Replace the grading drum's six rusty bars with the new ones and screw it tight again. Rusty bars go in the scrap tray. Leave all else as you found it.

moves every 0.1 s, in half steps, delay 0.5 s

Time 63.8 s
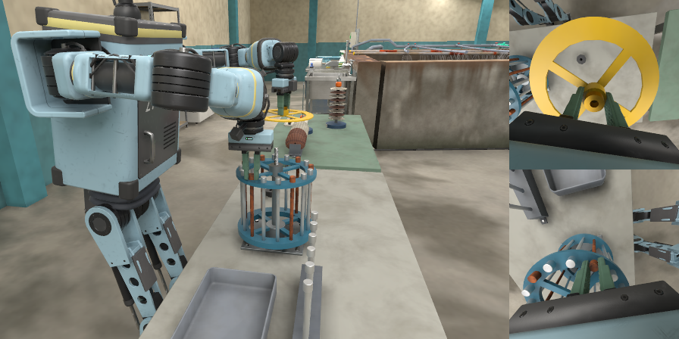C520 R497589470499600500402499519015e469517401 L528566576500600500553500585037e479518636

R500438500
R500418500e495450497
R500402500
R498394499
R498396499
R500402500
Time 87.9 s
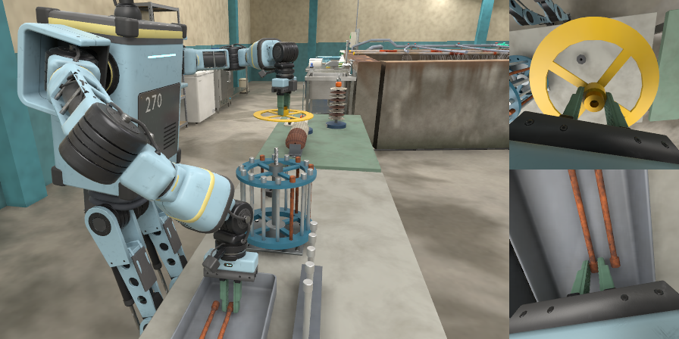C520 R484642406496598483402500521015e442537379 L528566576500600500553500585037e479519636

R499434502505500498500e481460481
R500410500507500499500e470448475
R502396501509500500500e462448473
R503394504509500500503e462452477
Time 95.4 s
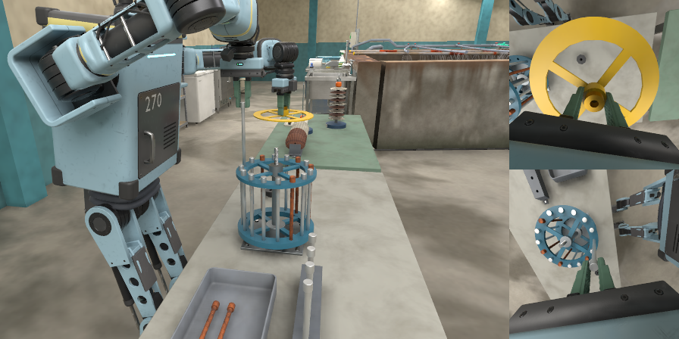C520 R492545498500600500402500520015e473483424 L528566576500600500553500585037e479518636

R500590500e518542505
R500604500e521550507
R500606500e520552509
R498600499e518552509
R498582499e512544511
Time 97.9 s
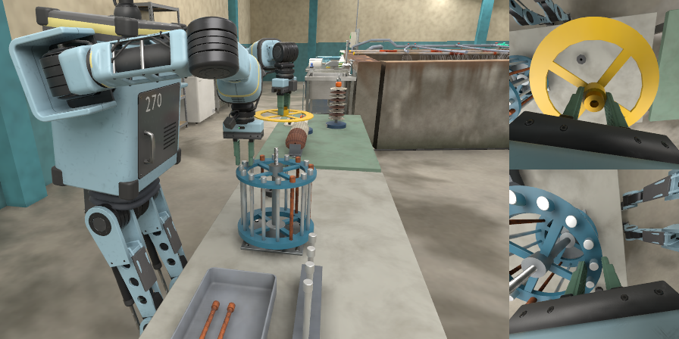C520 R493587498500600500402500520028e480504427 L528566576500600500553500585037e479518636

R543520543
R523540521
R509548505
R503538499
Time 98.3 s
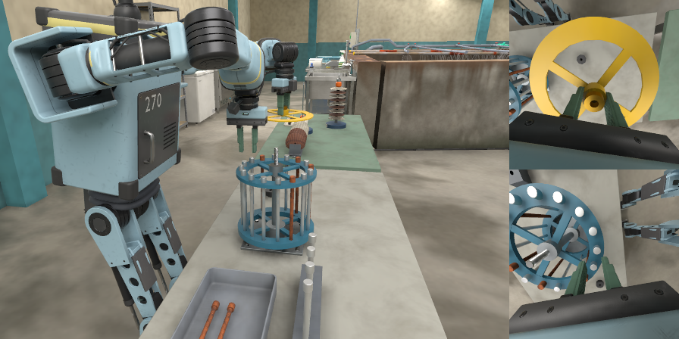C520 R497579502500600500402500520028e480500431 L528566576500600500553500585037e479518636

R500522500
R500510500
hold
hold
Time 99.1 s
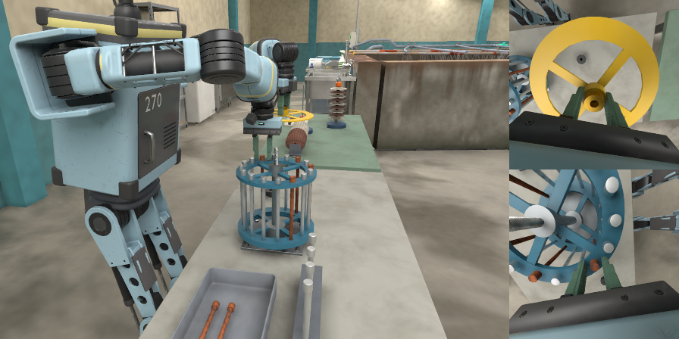C520 R506589511499600500402499520028e483510442 L528566576500600500553500585037e479518636

hold
hold
R500484500
R500464500e497474496
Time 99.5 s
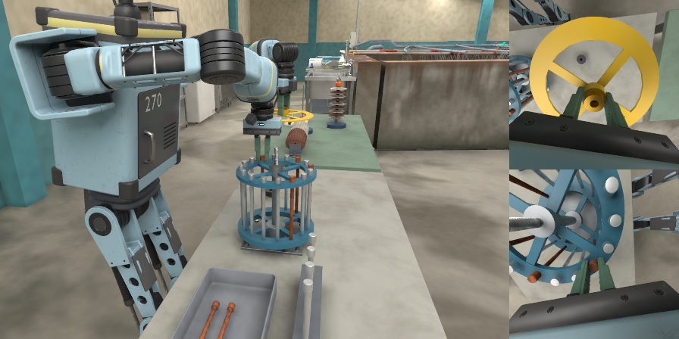C520 R506589511499600500402499520015e483510442 L528566576500600500553500585037e479518636

R500436500e494458494
R500416500e493452492
R500400500e489448492
R500396500e488448493
R499394502e484446496
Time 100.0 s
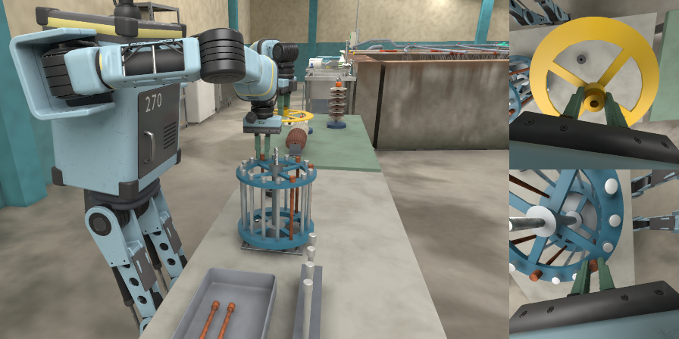C520 R506587511499600500402499520015e483509442 L528566576500600500553500585037e479518636

R497406501e486454497
R500424500e488464498
R500452500e493478501
R500478500
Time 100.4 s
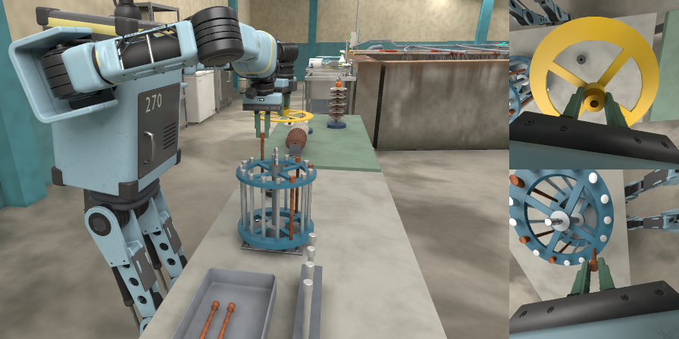C520 R506568511499600500402499520015e482499440 L528566576500600500553500585037e479519636

hold
hold
R500482500
R498464499
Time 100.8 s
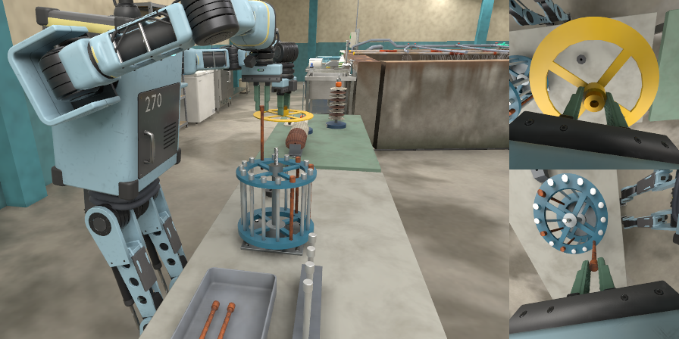C520 R506549511499600500402499520015e479489440 L528566576500600500553500585037e479518636

R498446495
R499438486498502499500
R495452459493502501500e484470480
R491476432487500502500e482478461
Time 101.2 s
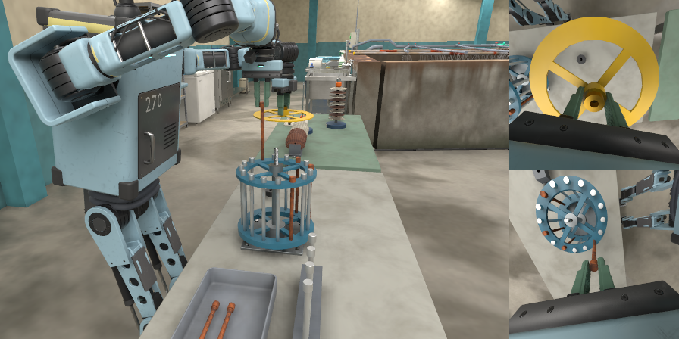C520 R506547511499600500402499520015e478488440 L528566576500600500553500585037e479519636

R488496408485500503500e485488444
R487510393482500504500e483494434
R488516387481500506500e481500433
R487512389479500505500e477498438
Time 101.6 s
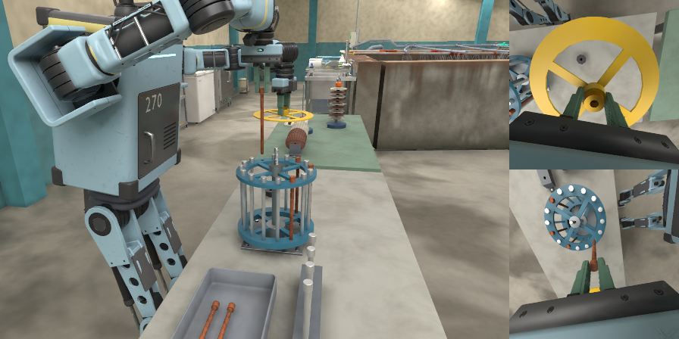C520 R506535509500600499402500520015e476483439 L528566576500600500553500585037e479519636

R484512389479500505500e474500438
R485514388479500505500e474502438
R487512389480500503500e470502441
R489514390480500503500e468502445
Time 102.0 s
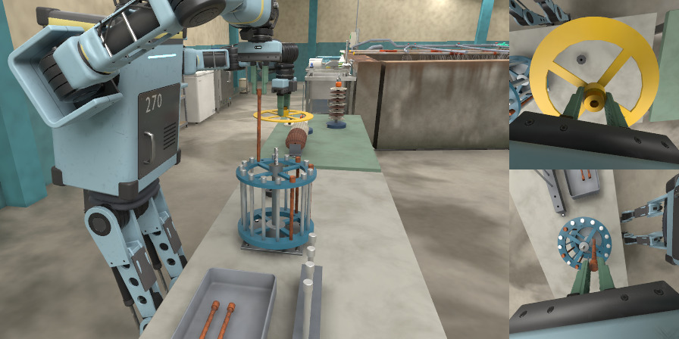C520 R503536488497599487402500520015e473480428 L528566576500600500553500585037e480519636

R486514390480500503500e459484453
R486524390479502505500e462490457
R488530396479502505500e469506456
R489540399482500504500e475518457
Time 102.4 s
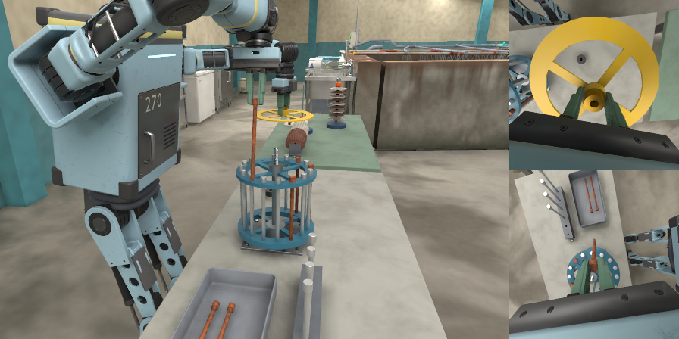C520 R500539463494596472402499520015e467480414 L528566576500600500553500585037e479518636

R488552403482500504500e481526460
R489558410482500504500e487530466
R490568422483500502500e494534474
R490582434485500503500e501542480
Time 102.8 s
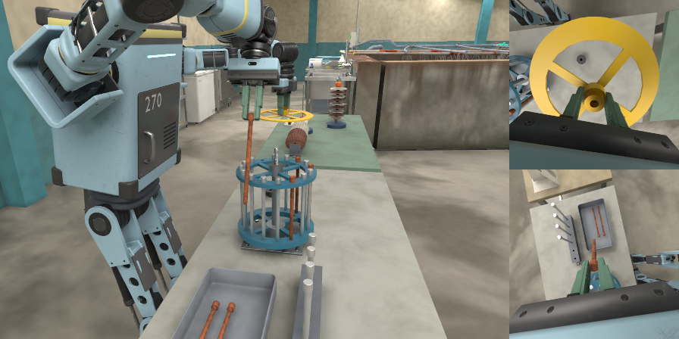C520 R497543439491590458402500521015e459479402 L528566576500600500553500585037e479518636

R495586445487500502500e509552484
R495596454489500503500
R496604466490500502500
R498598478491500500500
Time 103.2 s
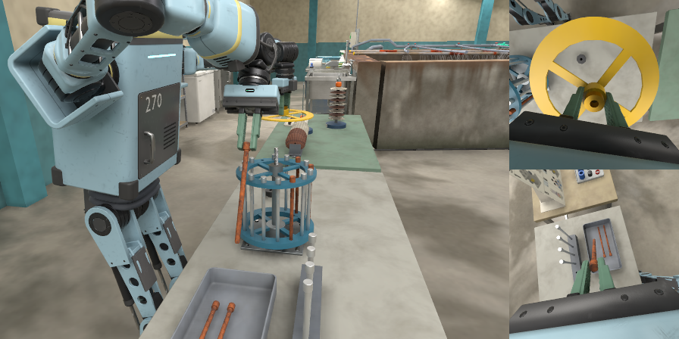C520 R495556418488583446402500521015e454484393 L528566576500600500553500585037e479518636

R497604489495500502500
R498602495496500500506
R501590498e518568512
R502576501500500500500e505572503
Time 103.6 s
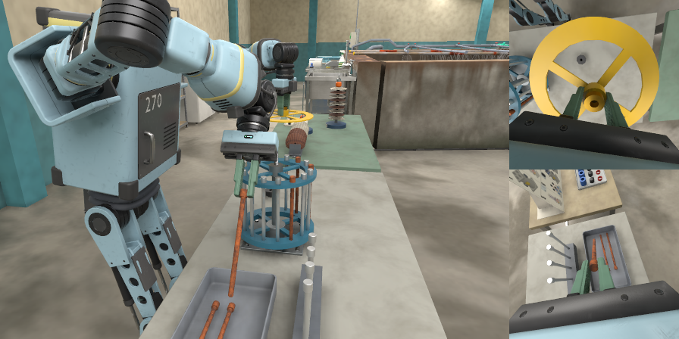C520 R493576406486578439402499521015e456496389 L528566576500600500553500585037e480519636

R500572500510500498500
R499574502522500496500e476552478
R499578502532500492500e461552468
R500580500536500492500
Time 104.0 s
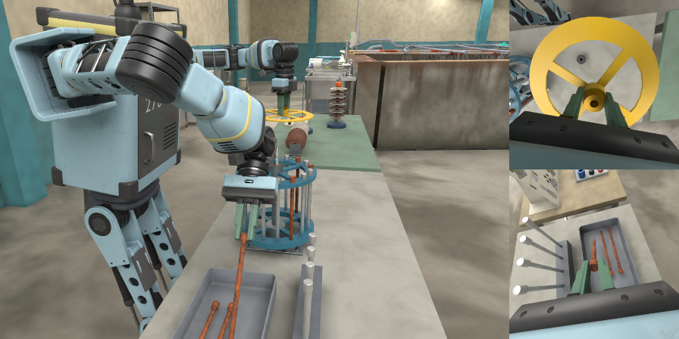C520 R493599404486575435402500521015e461510391 L528566576500600500553500585037e479519636

R500578500539500491500
R500578504539498491500
R500576504536498492500
R501568503533500493500
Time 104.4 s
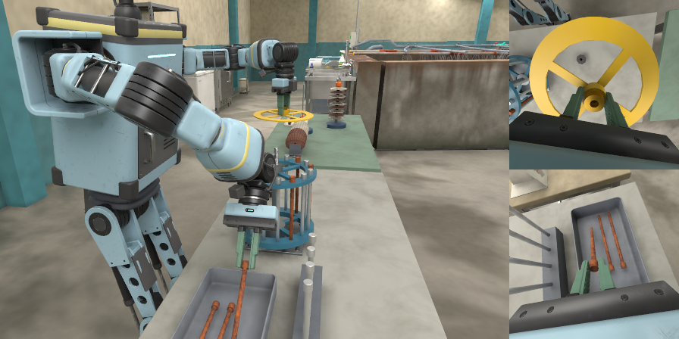C520 R493615404487581443402500521016e460523390 L528566576500600500553500585037e479518636

R502546501524500493500
R500526500514500496500
R499510502507500499500
hold
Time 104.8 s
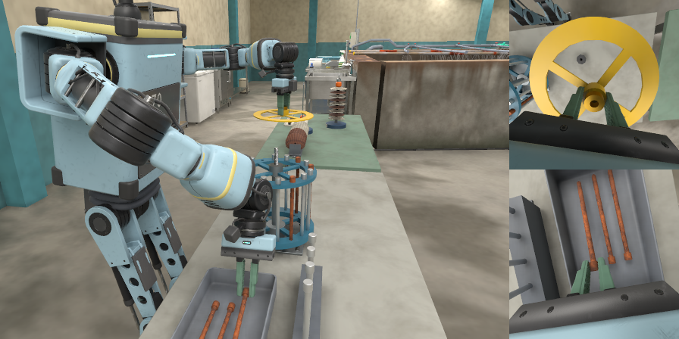C520 R493633404493594468402500521015e451532384 L528566576500600500553500585037e479518636

hold
R500500500
R500500500500500500510
hold
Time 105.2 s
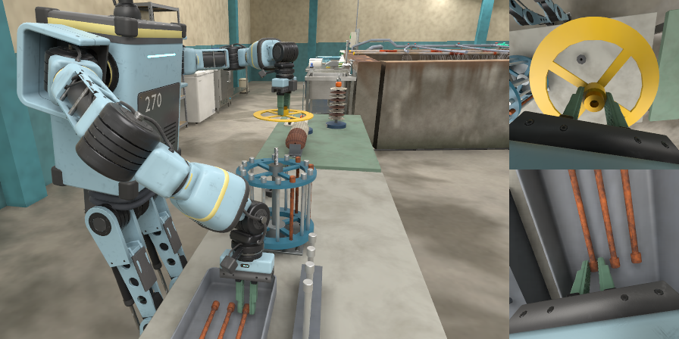C520 R493642404496598482402500521015e447538382 L528566576500600500553500585037e479518636

hold
R500500500
R500498500
R500484500503500499500
R500464500
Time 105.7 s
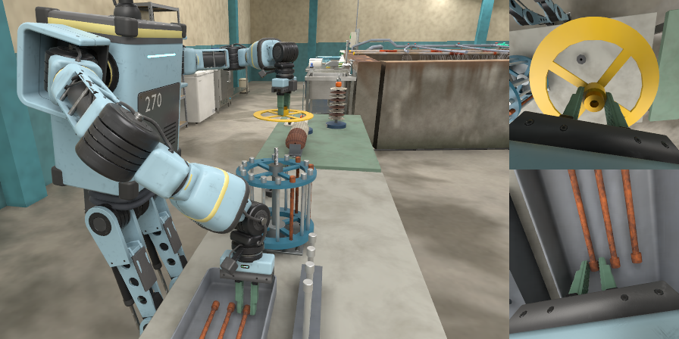C520 R493642405496598483402500521025e447538382 L528566576500600500553500585037e479518636

R500434500505500498500e483458477
R499408502508500498500
R502396501510500498500
R504392502509500500503
R509392500509500500500
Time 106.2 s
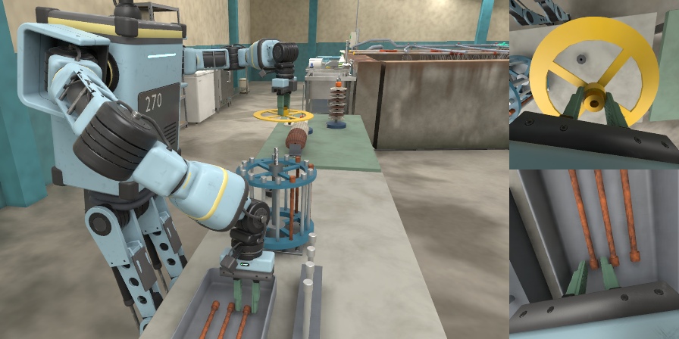C520 R493640405496599484402500521025e446537381 L528566576500600500553500585037e479518636

R518394501509500500504e480454487
R530398498507500499500e493456496
R542402498508500498500e504464502
R562416495507500499500e523472512
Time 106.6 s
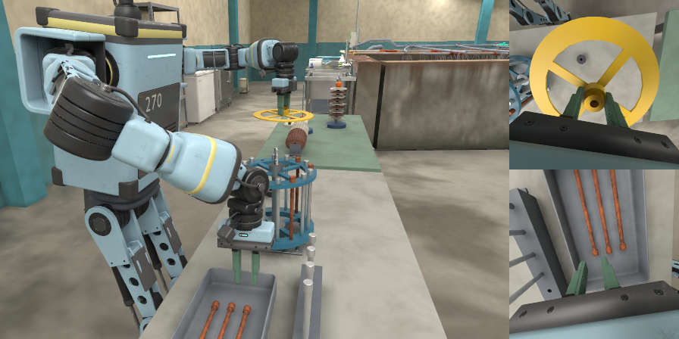C520 R494619405498599490402500521025e440527375 L528566576500600500553500585037e479518636

R579436492506500501500e547480523
R593458491e563488536
R596486490501500498503e569500544
R582508492
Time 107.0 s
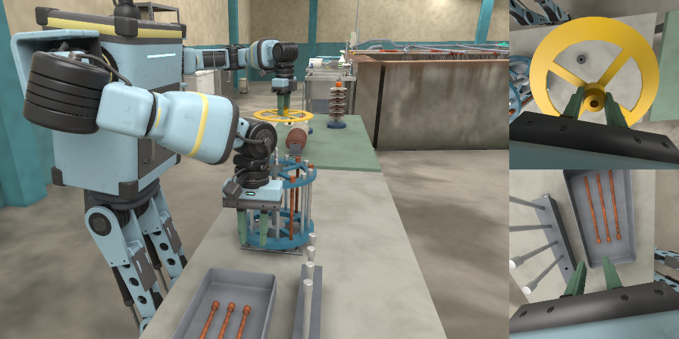C520 R499596405499600496402500521030e435518372 L528566576500600500553500585037e479518636

R556534494
R530550495
R510554498
R501542498
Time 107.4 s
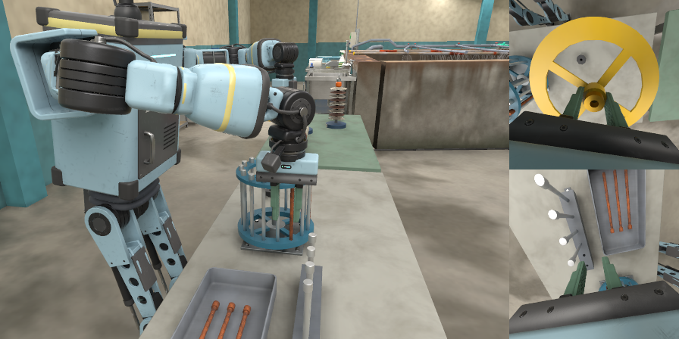C520 R517584403499600500402499520030e444513377 L528566576500600500553500585037e480519636

R498524499
R498510499
hold
R500500500
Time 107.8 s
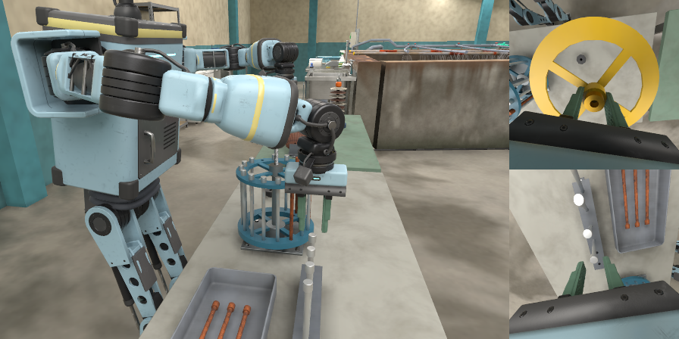C520 R528591402500600500402500521033e455517385 L528566576500600500553500585037e479518636

R500500500500500500467
hold
hold
hold
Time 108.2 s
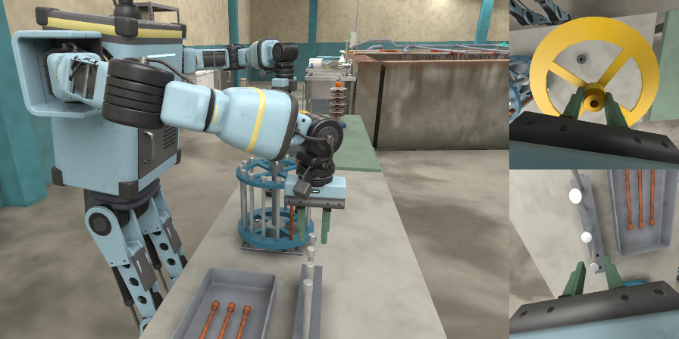C520 R527596402500600500402500520033e455520385 L528566576500600500553500585037e479518636

hold
hold
R500482500
R500460500
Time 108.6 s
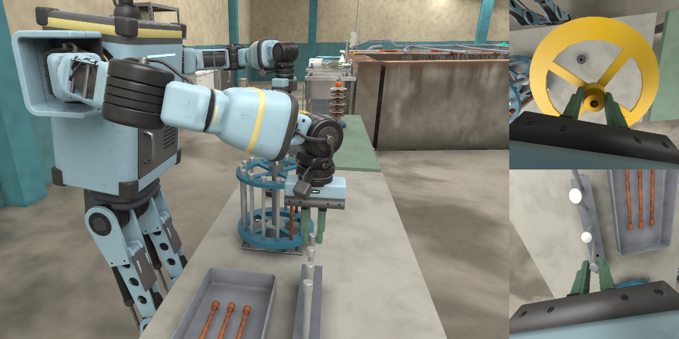C520 R527596402500600500402500521015e455520386 L528566576500600500553500585037e479518636

R500428500e494462494
R497406501e492452494
R497392505e491450495
R496392512e494454499
R495394522e495454504
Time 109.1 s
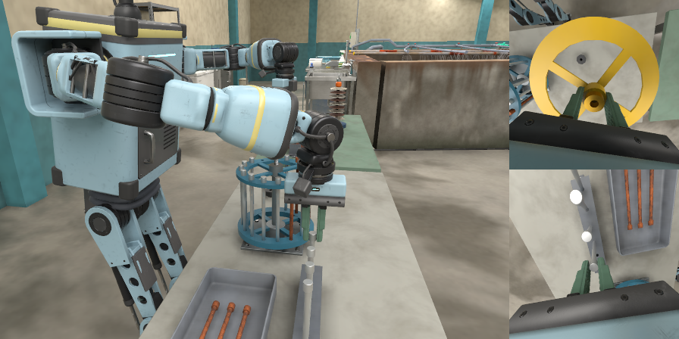C520 R527594402500600500402500521015e455520385 L528566576500600500553500585037e479518636

R491398534e498454508
R488404548e501454512
R484414559
R481422574
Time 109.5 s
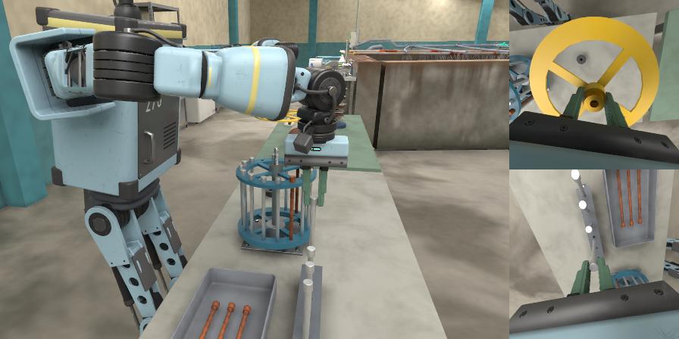C520 R527573403500600500402500520015e453511384 L528566576500600500553500585037e479518636

R478432583
R477448590
R475458598e520466531
R475468602e522468535
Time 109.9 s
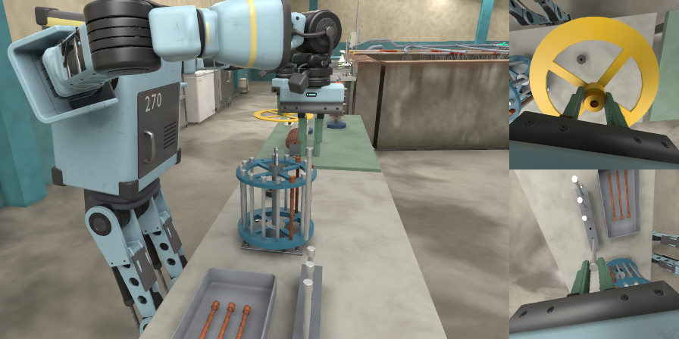C520 R525551412500600500402500520015e453500385 L528566576500600500553500585037e479518636

R475476602e525474538
R474482604e527478544
R473488606e528480549
R473496606e531482553
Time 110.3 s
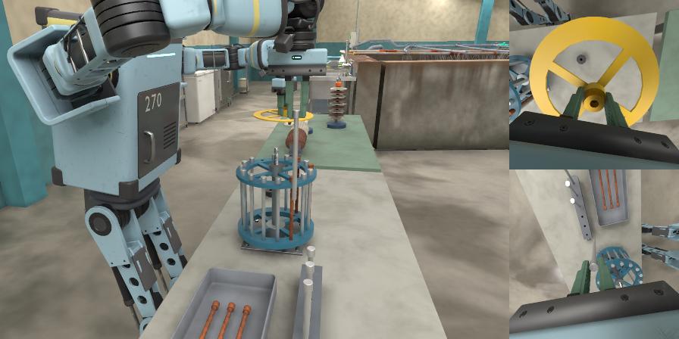C520 R520538430500600500402500520015e455493390 L528566576500600500553500585037e479518636

R473500606e532484555
R475500607e532484563
R476496605502500501500e530484571
R479498607e529488577
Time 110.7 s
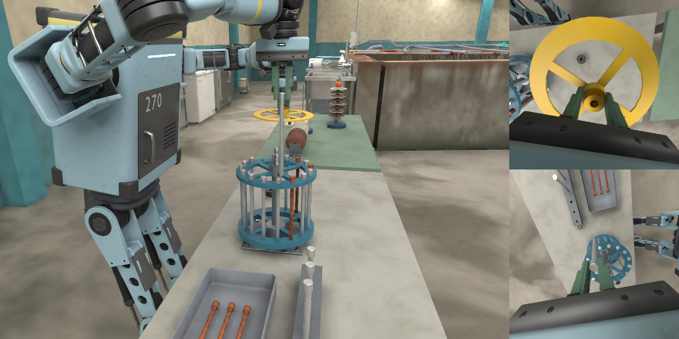C520 R515533454500600500402500520015e460487398 L528566576500600500553500585037e479518636

R485500608e528490583
R491502606e527494589
R494504601e521496588
R496512580
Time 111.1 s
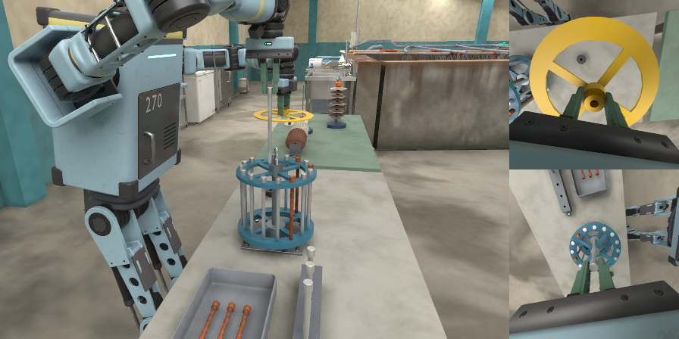C520 R509533477500600500402500520015e467483411 L528566576500600500553500585037e480519636

R497524553
R498528524
R501522507
hold
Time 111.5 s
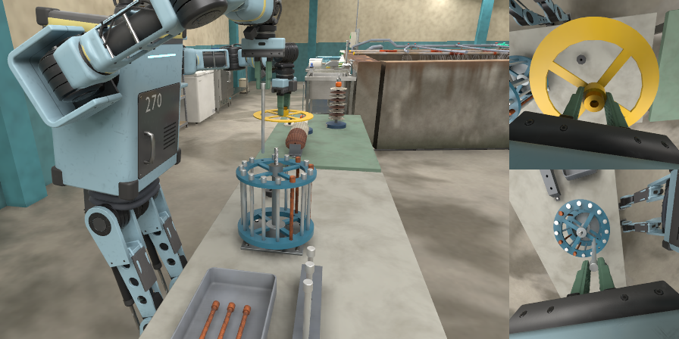C520 R507533501499600501402499520015e473481429 L528566576500600500553500585037e479519636

hold
R498498499
hold
hold
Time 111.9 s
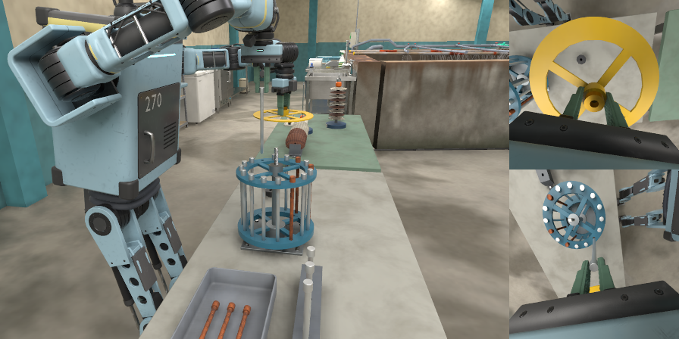C520 R506538511500600501402500520015e476483440 L528566576500600500553500585037e479518636

hold
R501508498
R501518498
R501522498
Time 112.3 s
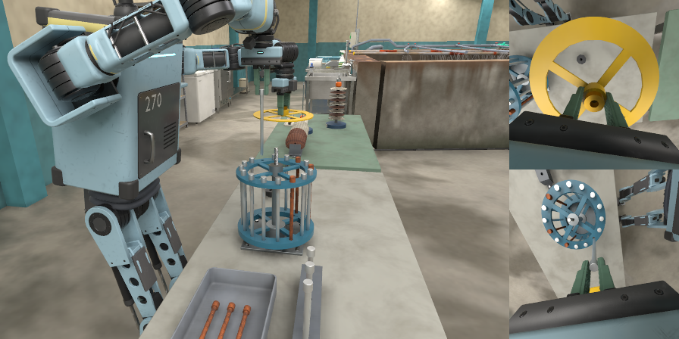C520 R506538511500600501402500520015e476483440 L528566576500600500553500585037e479518636

R500520500
R498520499
R498516499
R500508500
R500502500
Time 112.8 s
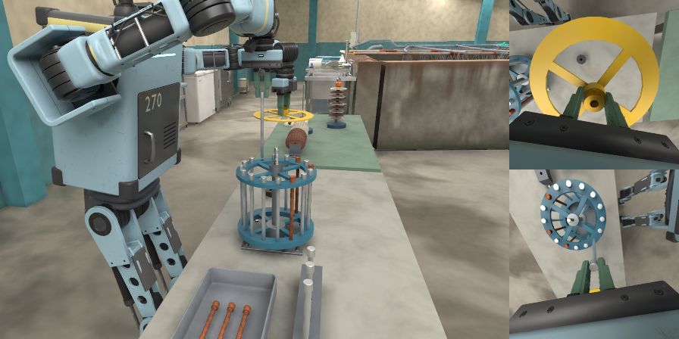C520 R506541511500600501402500520015e477484440 L528566576500600500553500585037e479518636

hold
hold
R498516499e501500503
R498538499e505510503
